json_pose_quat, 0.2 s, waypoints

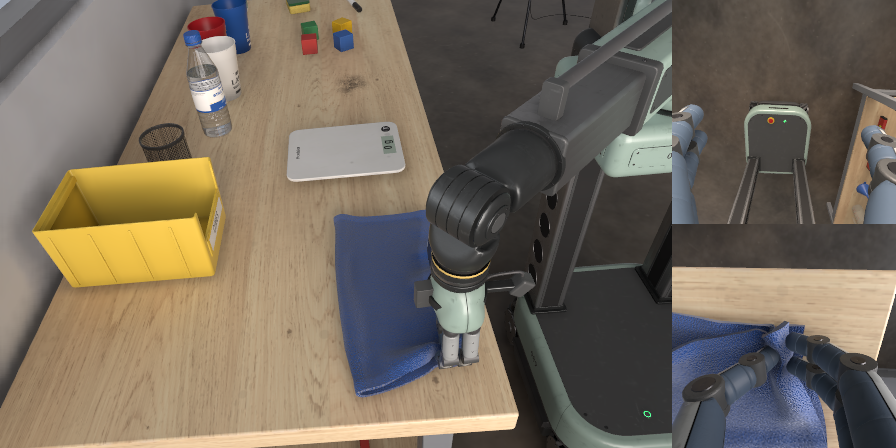R 413 -597 922, -6 0 -100, 100 7 -6, 5, tips 0 -13 146, 12 9 148, -12 9 148. L 586 -24 1100, 0 0 -100, 0 -100 0, 126, tips 0 75 145, 12 -74 147, -12 -74 147. Camera 790 -702 1486, -74 -4 -67, 3 100 -9
{"right": {"position": [0.413, -0.597, 0.922], "rotation": [0.020, -0.682, -0.731, 0.020], "gripper": 0.005, "thumb": [0.000, -0.013, 0.146], "index": [0.012, 0.009, 0.148], "middle": [-0.012, 0.009, 0.148]}, "left": {"position": [0.586, -0.024, 1.100], "rotation": [0.001, -1.000, 0.000, -0.001], "gripper": 0.126, "thumb": [0.000, 0.075, 0.145], "index": [0.012, -0.074, 0.147], "middle": [-0.012, -0.074, 0.147]}}

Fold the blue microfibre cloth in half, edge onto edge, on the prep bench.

{"right": {"position": [0.409, -0.598, 0.921], "rotation": [0.020, -0.682, -0.731, 0.021], "gripper": 0.000, "thumb": [0.000, -0.004, 0.143], "index": [0.012, 0.002, 0.145], "middle": [-0.012, 0.001, 0.145]}}
